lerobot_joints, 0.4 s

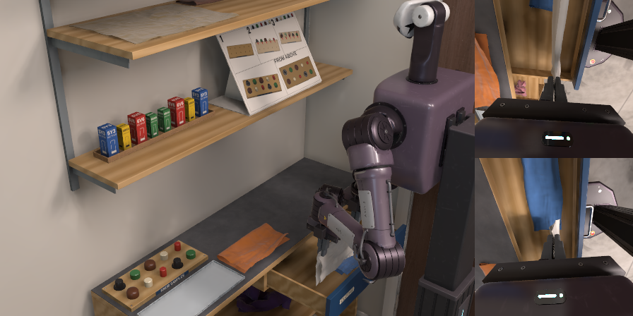R joints -20 25 -46 121 31 -87 109, 254 -90 891, 7 0 -100, -100 -3 -7, 2. L joints -28 19 -21 123 -43 -85 -18, 247 115 892, 8 0 -100, -100 -3 -8, 3. Torso joints 885. Base. Camera -543 1366 1966, 60 -66 -45, -74 -67 -1
{"right_j1.pos": -19.9, "right_j2.pos": 24.9, "right_j3.pos": -46.2, "right_j4.pos": 121.3, "right_j5.pos": 30.5, "right_j6.pos": -86.6, "right_j7.pos": 108.9, "right_grip.pos": 2, "left_j1.pos": -28.1, "left_j2.pos": 19.1, "left_j3.pos": -21.2, "left_j4.pos": 123.2, "left_j5.pos": -42.7, "left_j6.pos": -84.7, "left_j7.pos": -17.9, "left_grip.pos": 2, "t1.pos": 885.1, "forward.pos": 0.0, "left.pos": 0.0, "turn_left.pos": 0.0}

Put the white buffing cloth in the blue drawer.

{"right_j1.pos": -22.5, "right_j2.pos": 21.5, "right_j3.pos": -45.8, "right_j4.pos": 116.6, "right_j5.pos": 30.2, "right_j6.pos": -84.7, "right_j7.pos": 107.7, "right_grip.pos": 0, "left_j1.pos": -30.0, "left_j2.pos": 19.8, "left_j3.pos": -20.4, "left_j4.pos": 119.5, "left_j5.pos": -42.8, "left_j6.pos": -81.7, "left_j7.pos": -18.5, "left_grip.pos": 0, "t1.pos": 885.2, "forward.pos": -0.1, "left.pos": 0.2, "turn_left.pos": 0.0}
